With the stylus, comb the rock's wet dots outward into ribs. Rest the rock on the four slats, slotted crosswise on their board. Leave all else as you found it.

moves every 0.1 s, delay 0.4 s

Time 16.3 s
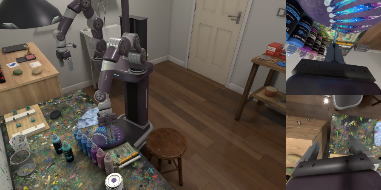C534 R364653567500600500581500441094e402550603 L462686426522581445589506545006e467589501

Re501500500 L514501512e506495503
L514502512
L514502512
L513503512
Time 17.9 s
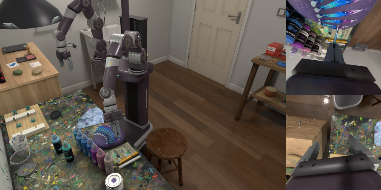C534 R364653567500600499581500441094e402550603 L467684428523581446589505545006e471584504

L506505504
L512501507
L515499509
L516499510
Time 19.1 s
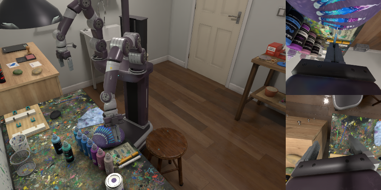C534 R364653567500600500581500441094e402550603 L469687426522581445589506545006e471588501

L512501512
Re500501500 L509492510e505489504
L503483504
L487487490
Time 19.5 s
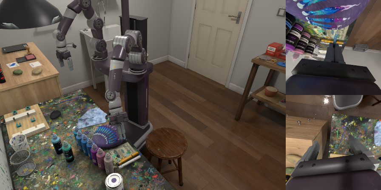C534 R364653567500600500581500441094e402550603 L475688431522581445589506545006e474587503

L471495476
L462500470
L462502470
L469504476
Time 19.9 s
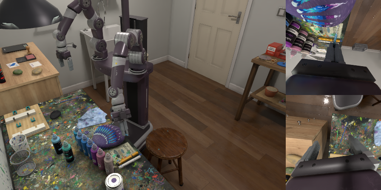C534 R365653567500600500581500441094e402550603 L478685434522581445589506545006e476583506

L478505483
L491507492
L501508500
L509504504
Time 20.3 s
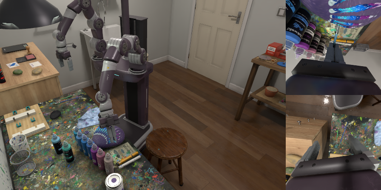C534 R364653567500600500581500441094e402550603 L463685421523581446589505545006e468588499

L514501507
L517499507
L517499507
L517499507
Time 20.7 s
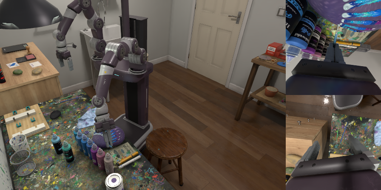C534 R364653567500600499581500441094e403550603 L459688418523581446589505545006e465594496

L517499508
L516500509
L515500510
L514500512
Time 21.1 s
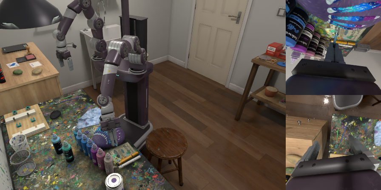C534 R364653567500600500581500441094e403550603 L466688421522581445589506545006e469592497

L513500513
L514501513
L513499512
L507489510
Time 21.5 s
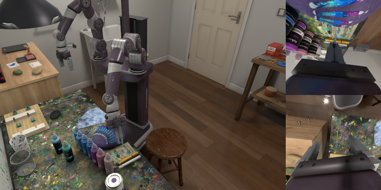C534 R364653567500600500581500441094e402550603 L473688424522581445589506545006e473590499

L498477507
L482475507
L468479508
L466484507
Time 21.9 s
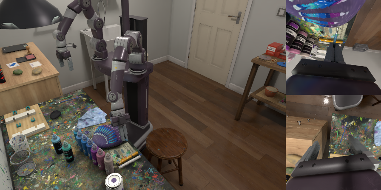C534 R365653567500600500581500441094e402550603 L478688429522581445589505545006e476588502

L473488506
L485493504
hold
hold
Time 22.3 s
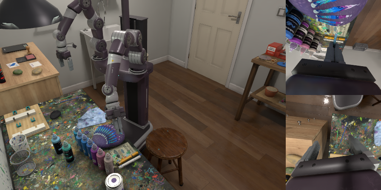C534 R365653567500600500581500441094e402550603 L471680432523581445589505545006e473581506

hold
L507506499
L514514498
L516518498
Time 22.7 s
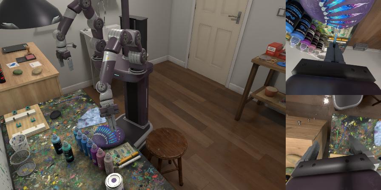C534 R364653567500600500581500441094e403550603 L464677433523581445589505545006e469579508

Re501500500 L513517499e504510491
L509514502
L507511505500500500500
L508506508
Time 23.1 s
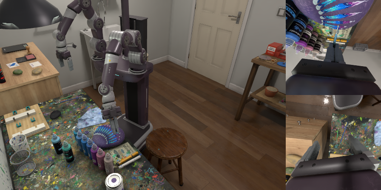C534 R364653567500600499581500441094e402550603 L467681433523581446589505545006e470581506

L511503511
L513504513
L513504512
L513502511
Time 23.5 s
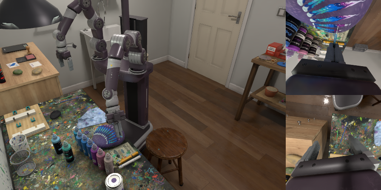C534 R365653567500600500581500441094e403550603 L471687433523581445589505545006e472585504

L511499510
L502487505
L492477499
L479476491
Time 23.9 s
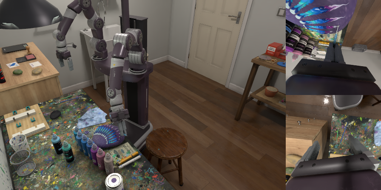C534 R364653567500600500581500441094e402550603 L476688438522581446589505545006e474585506

L469481486
L469486487
L476489490
L488492495
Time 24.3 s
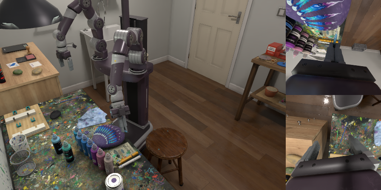C534 R365653568500600500581500441094e403550603 L476682439523581445589505545006e476581509

L496496499
hold
hold
L495501508502503499500
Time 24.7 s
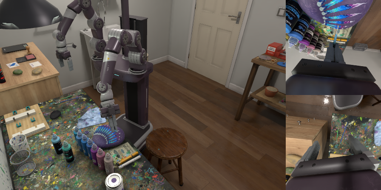C534 R364653567500600500581500441094e403550603 L464677433523581446589505545006e469579507

L488502517504506497500
L480504527506510495500
L474506535509513494500
L472506539510515495500
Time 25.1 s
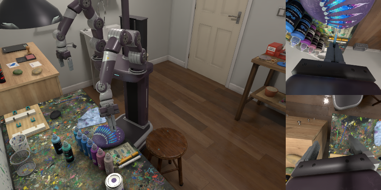C534 R364653567500600500581500441094e403550603 L463677434522581446589505544006e469579507

L471506539510516495500
L470507540510516495500
L470507540510516495500
L470507540510517495500
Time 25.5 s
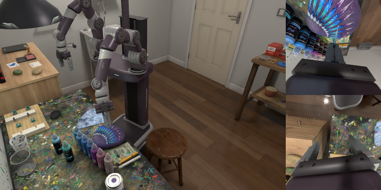C534 R364653568500600500581500441094e403550603 L454679446520585451595494529006e464577511

L471507540510517496500
L471507540509517497500
L471507540509517497500
L470507539509517497500
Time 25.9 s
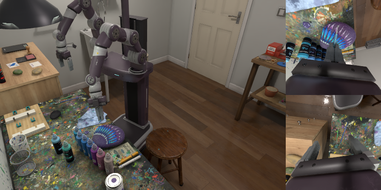C534 R364653567500600500581500441094e403550603 L442682460516589457599486508006e457574517

L470507540509518497500
L470506540509518498500
L471506539508518499500
L471507539508518499500
